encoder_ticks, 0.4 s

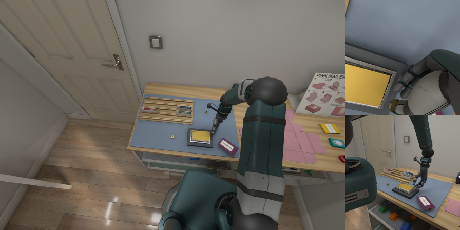R joints -16 56 93 49 20, 456 138 81, -81 -2 -59, 58 -11 -80, 13, tips 16 33 124, 21 60 125, 4 61 125. Torso joints 756. Base. Head 26 57. Camera 3 203 875, 48 24 -84, 44 -90 0
1869,2680,3112,2604,2271,13,16,33,124,21,60,125,4,61,125,756,0,0,2048,2345,2700

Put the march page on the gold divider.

1853,2572,3201,2461,2278,15,15,33,124,21,62,125,4,61,125,756,0,0,2048,2344,2700
